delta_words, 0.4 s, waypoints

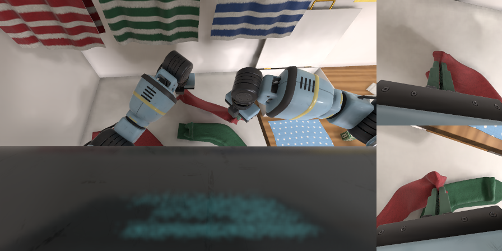R 200 494 307, 21 97 14, 56 0 -83, 4. L -32 493 443, 0 92 40, 100 0 0, 4. Base. Head 0 62. Camera 728, 0 88 47, 100 0 0

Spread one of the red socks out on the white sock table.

R left 1 near 1 open 2 L right 0 tipaway 0 open 1 B500500500
